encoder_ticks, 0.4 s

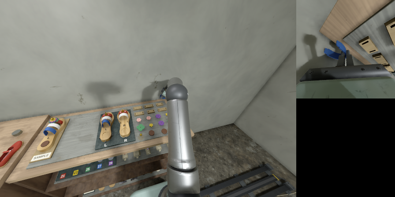R joints 13 49 -15 68 42 52 83, 738 -185 53, 42 23 -88, -75 63 -19, 4. Torso joints 463. Base. Camera 17 129 624, 77 -19 -60, -24 -97 0
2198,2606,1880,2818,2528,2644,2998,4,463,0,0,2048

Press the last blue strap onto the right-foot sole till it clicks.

2157,2523,1863,2889,2513,2650,3049,0,463,0,0,2048
